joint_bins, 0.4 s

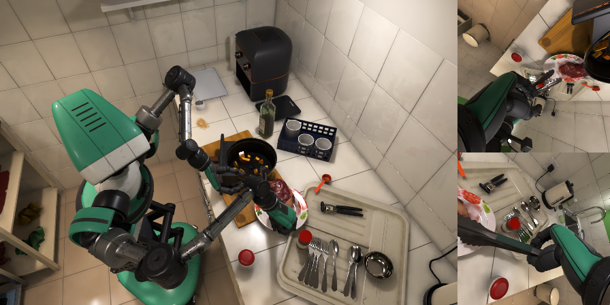R joints 119 28 -95 75 75 -88 48, 624 -151 217, -11 -20 -97, 99 -13 -8, 9, tips 15 33 124, 22 59 125, 7 56 124, -10 43 55, -22 42 51. L joints 142 32 -104 122 78 -63 -55, 486 6 271, 97 12 -20, 9 57 81, 19, tips 15 -28 125, 21 -62 126, 4 -62 126, -12 -63 121, -27 -64 109. Torso joints 242. Base. Camera 509 -565 1123, -6 63 -77, 100 6 -4

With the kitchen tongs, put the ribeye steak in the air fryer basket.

111 130 122 117 117 144 133 0 128 128 128 128 128 128 128 128 128 128 128 128 128 128 128 125 134 132 112 135 127 161 23 128 125 127 128 129 127 128 129 127 128 130 128 128 129 128 128 128 128 128
